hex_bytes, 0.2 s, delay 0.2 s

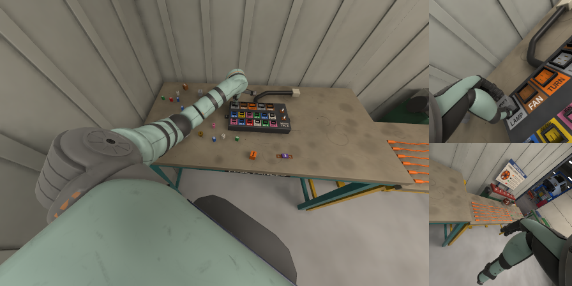R 584 199 -62, 0 100 0, 87 0 50, 81, tips 13 -10 103, 18 89 104, 3 90 105. L 99 510 603, 1 100 1, -7 1 -100, 17, tips 13 -23 104, 18 -53 106, 4 -54 105. Base. Camera 575, -2 83 55, 100 3 0

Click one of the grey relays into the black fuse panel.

8008008008008008000008008008008008008008008008008017FC7F7800800800C2E7F28C28337FF77F8278007BF81A800800800
